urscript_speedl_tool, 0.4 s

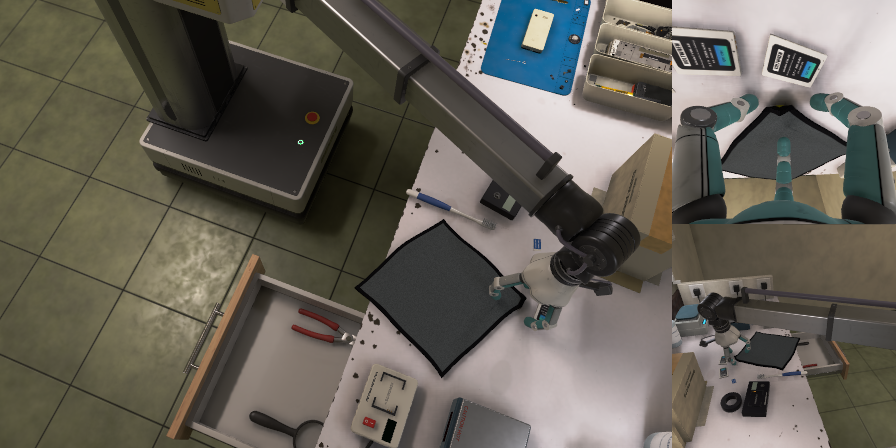R 334 960 245, -20 98 -7, -61 -18 -77, 67, tips 0 -41 146, 36 21 146, -36 21 146. Camera 1242, 0 93 38, 100 0 0

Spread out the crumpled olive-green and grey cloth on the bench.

speedl(in_tool([-0.011, 0.018, -0.063, -0.69, -0.27, 0.03]), a=5)
rq_move(134)
set_thumb([0.000, 0.000, 0.000])
set_index([0.000, 0.000, 0.000])
set_middle([0.000, 0.000, 0.000])
